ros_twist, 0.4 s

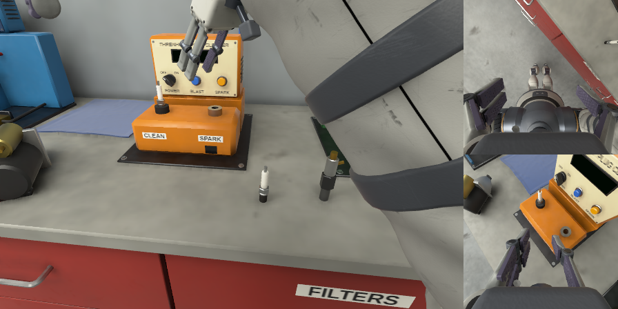R 550 -321 234, 55 9 -83, 13 -99 -2, 41. L 281 -5 322, 0 0 -100, 0 -100 0, 120. Camera 108 -56 325, 68 -54 -50, -62 -79 0

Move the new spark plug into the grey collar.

right_twist: {linear: {x: 0.185, y: 0.027, z: -0.063}, angular: {x: 0.03, y: -0.44, z: 0.08}}
right_gripper: {position: 0.041}
left_twist: {linear: {x: 0.000, y: 0.000, z: 0.000}, angular: {x: 0.00, y: 0.00, z: 0.00}}
left_gripper: {position: 0.120}
